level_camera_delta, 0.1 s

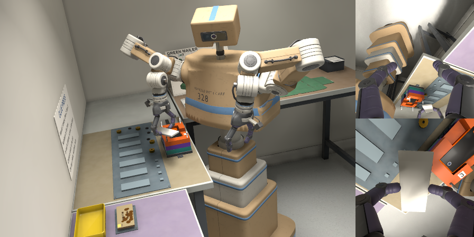R -139 674 1459, 0 100 -1, 65 0 76, 46, tips 0 -32 131, 0 30 131. L 138 627 1193, -15 97 19, -80 -1 -60, 68, tips 0 43 146, 0 -42 147. Base. Camera 810, -5 39 92, 99 12 0

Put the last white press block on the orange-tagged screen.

R499500501500500500485t500503499i500495499 L500500500500500500501t500501500i500500500 B500502493
